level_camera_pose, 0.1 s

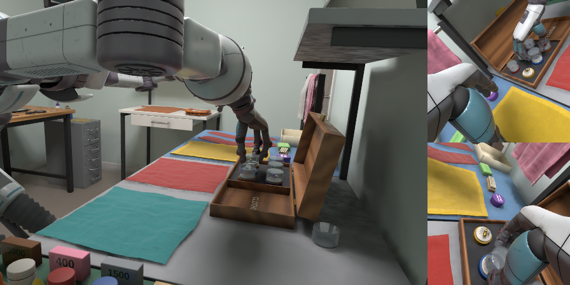R 131 242 927, 0 100 -1, 77 0 64, 42, tips 21 27 153, 30 88 155, 6 90 154. L 87 129 1217, 0 100 0, -74 0 68, 119, tips 22 14 152, 30 -130 154, 6 -130 154. Camera 1096, 1 22 98, 100 -6 0
R533561482500600499577500564042t500500500i500500500m500500500 L522532554500600500426500568119t500500500i500500500m500500500

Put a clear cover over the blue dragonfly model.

R533562482500600499577500564027t501508498i500496499m500497499
